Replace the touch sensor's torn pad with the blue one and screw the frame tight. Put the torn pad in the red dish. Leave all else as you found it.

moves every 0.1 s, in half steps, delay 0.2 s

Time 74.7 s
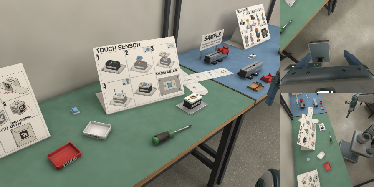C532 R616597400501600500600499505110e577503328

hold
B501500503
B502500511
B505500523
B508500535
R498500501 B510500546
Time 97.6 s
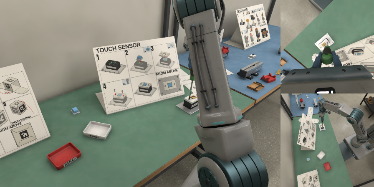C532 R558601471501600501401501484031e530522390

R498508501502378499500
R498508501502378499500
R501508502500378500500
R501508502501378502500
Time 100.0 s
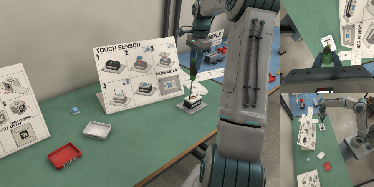C532 R558602472501600499454501589031e560520387

R501506502501388502500
R501506502503412501500
R500506500502440499500
R500506500502468499500
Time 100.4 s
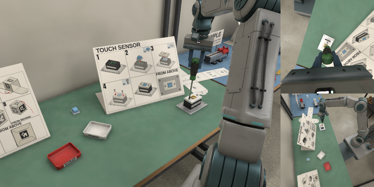C532 R558602472500600500404500527031e565521387

R501506502
hold
hold
R501496502500506500500
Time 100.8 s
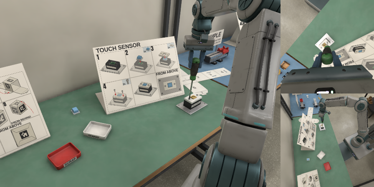C532 R558602471500600500400500499031e567521387

R500488500500516500500
R500486500502534499500
R499492498502554499500
R500498500500580500500e489498502
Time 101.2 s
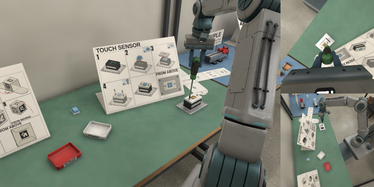C532 R558600472500600500400500507031e567521386

R501498502497600499500
R502498499497610499500
R500498500499614498500
R502498499502614499500
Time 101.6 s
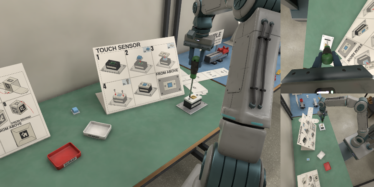C532 R558600472501600500421501562031e564520386

R502498499500614500500
R502498499500612500500
R500496500499612498500
R500496500499614498500
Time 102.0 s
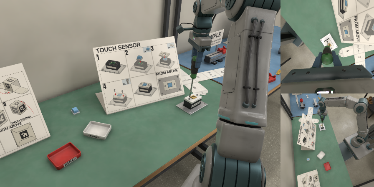C532 R559599471500600500490500599031e559519386

R502496499498614501500
R502498499500614500500
R500498500500614500500
R500498500500614500500
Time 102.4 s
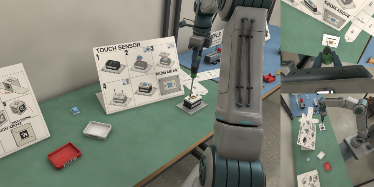C532 R559599471500600499564501577031e555519386

R503498501498614501500
R503498501497612499500
R500498500499612498500
R499498498499614498500
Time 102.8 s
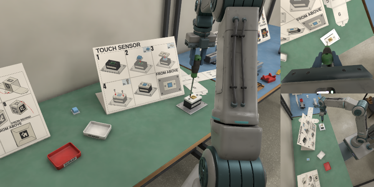C532 R559598472499600499600501506031e550518387

R502498499500614500500e487498499
R502498499500614500500
R502498499500612500500
R500496500500610500500
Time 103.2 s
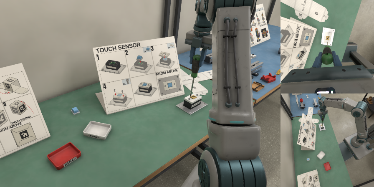C532 R559598471499600500567500426031e546518387

R500498500500604500500
R500498500500580500500
R500498500500552500500
R502498499499526498500
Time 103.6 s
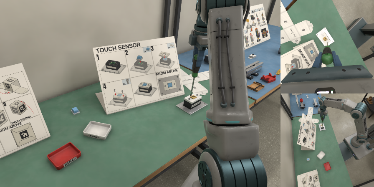C532 R559598471499600501508501400031e542519387

hold
R500500500500502500500
hold
hold
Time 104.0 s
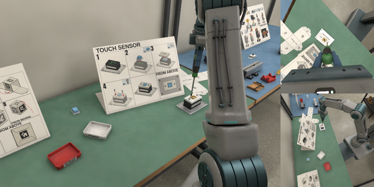C532 R559597471500600500492500400031e541519387

hold
R493508500500490500500
R490516499500482500500
R490520499500484500500
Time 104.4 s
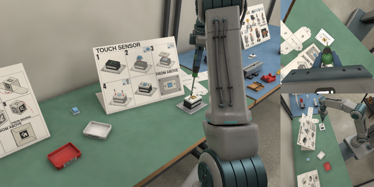C532 R559598471500600501492501400031e541519387

R496516498
R500514500
R500512500500496500500
R500510500500476500500
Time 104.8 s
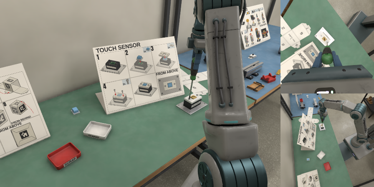C532 R558601471500600501501501400031e541519387

R500510500500452500500
R500510500500422500500
R500510500500400500500
R500510500500388500500
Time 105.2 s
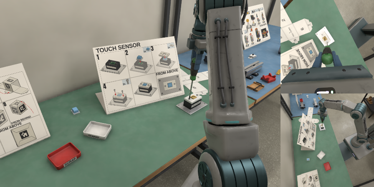C532 R558601471500600501523501403031e542519388

R501510502498386501500
R501510502498386501500
R500510500501386502500
R500510500501384502500
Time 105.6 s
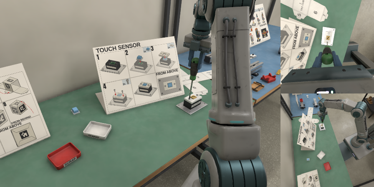C532 R558601471499600499584500446031e546519387

R500510500500384500500
R498510501500386500500
R500510500501386502500e528502499
R500510500501386502500e531502500
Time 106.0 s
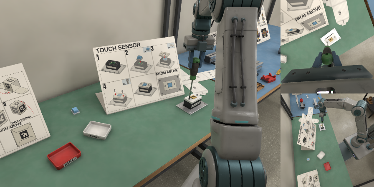C532 R558601471500600499597500524031e550519387

R501510502500386500500
R500510500500386500500
R500510500501386502500
R500510500501386502500
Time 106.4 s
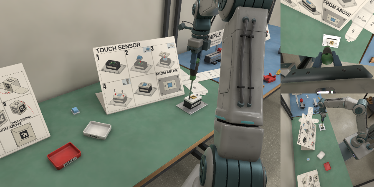C532 R558601471501600499551500586031e555519387

R500510500501384502500
R501510502500384500500
R501510502501386502500
R501510502501386502500
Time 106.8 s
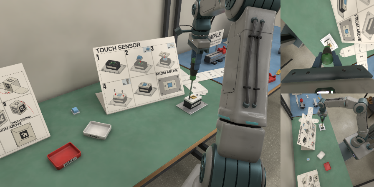C532 R558601471501600500474500596031e559519387

R500510500501386502500
R498510501500390500500
R498508501500396500500
R500508500501420502500
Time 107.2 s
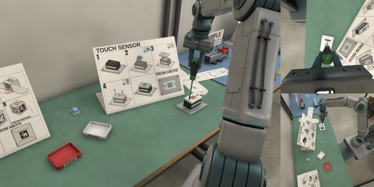C532 R558601471501600500413501549031e564520386

R501508502501446502500
R500508500501472502500
hold
hold
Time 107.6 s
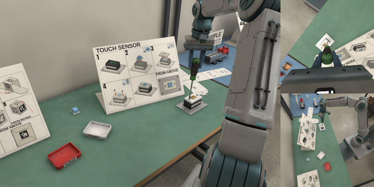C532 R558601471501600501400501501031e567521386

hold
R499500503500506500500
R501492502500516500500
R500490500500534500500
